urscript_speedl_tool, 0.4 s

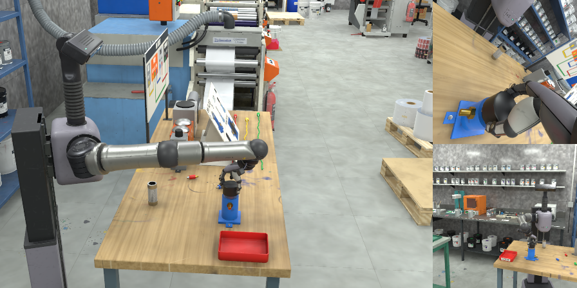R 67 818 1481, 0 100 0, -75 0 66, 51, tips 13 8 105, 20 71 106, 5 71 106, -9 37 47. Base. Camera 945, 1 40 92, 100 -2 0

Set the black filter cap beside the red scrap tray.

speedl(in_tool([0.096, -0.003, -0.055, 0.01, 0.01, 0.48]), a=5)
rq_move(141)
set_thumb([0.000, 0.000, 0.000])
set_index([0.000, 0.000, 0.000])
set_middle([0.000, 0.000, 0.000])
set_ring([0.000, 0.000, 0.000])
set_base([0.000, 0.000, 0.000])
